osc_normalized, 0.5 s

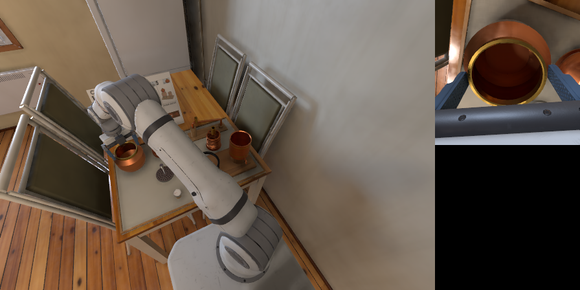R 650 285 114, 0 0 -100, 39 -92 0, 110. Camera -6 118 772, 58 -27 -77, -42 -91 0

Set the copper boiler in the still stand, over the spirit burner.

[-0.002, -0.004, 0.002, 0.000, 0.000, 0.000, -0.70]
